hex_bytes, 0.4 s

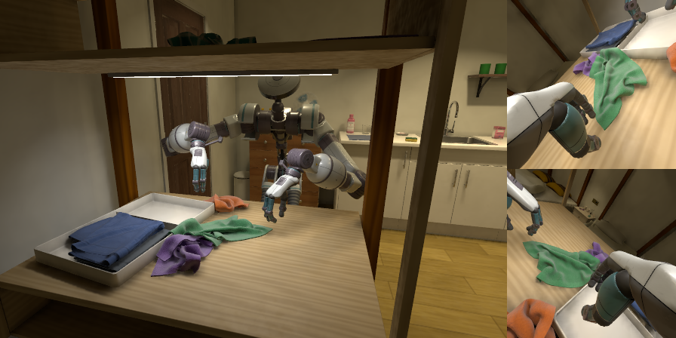R -227 412 1198, 0 100 0, 2 0 -100, 42, tips 21 27 153, 30 89 154, 6 89 154. L 91 495 1071, 0 100 0, 74 0 68, 39, tips 20 -27 153, 31 -89 155, 5 -84 155. Base. Camera 1383, 0 27 96, 100 0 0

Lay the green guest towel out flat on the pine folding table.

9EB92C8C97FC803A12A5180080080080080080080080080085F7767D17F87F39C1A0380C8018048008008008007DE802800800800
